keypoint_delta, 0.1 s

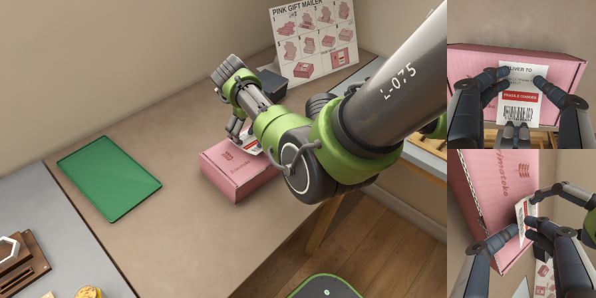R 120 581 570, -51 61 61, -39 -79 47, 7, tips 0 -12 145, 12 12 146, -12 12 146. L 65 597 636, -5 100 3, 77 2 64, 35, tips 0 27 145, 12 -25 147, -12 -25 147. Base. Camera 692, 1 72 70, 100 -1 0

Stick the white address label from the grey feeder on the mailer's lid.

R488481513528537467513530485t500492500i500504500m500503500 L501507499501501502494500496t500504501i500500500m500500500 B500500500
